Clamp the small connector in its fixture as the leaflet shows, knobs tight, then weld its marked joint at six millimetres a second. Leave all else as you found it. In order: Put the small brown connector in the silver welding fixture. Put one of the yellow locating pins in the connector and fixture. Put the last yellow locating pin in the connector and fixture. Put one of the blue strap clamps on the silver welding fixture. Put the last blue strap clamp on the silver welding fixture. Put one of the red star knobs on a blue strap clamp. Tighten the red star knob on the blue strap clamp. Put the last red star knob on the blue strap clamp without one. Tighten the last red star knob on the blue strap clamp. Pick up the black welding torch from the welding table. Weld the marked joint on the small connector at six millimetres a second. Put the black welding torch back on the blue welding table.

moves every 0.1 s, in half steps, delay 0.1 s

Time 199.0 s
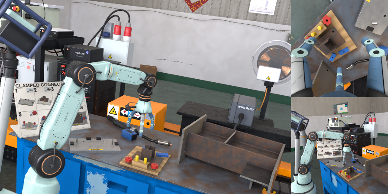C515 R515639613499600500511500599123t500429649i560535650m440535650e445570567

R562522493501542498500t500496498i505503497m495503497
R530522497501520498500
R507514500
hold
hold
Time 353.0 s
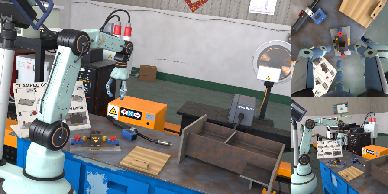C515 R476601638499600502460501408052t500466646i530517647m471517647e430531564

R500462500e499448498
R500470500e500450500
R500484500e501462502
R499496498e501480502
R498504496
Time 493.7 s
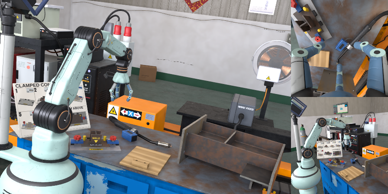C515 R476618672501600500567500575084t500450647i543525646m457525647e438533597

done
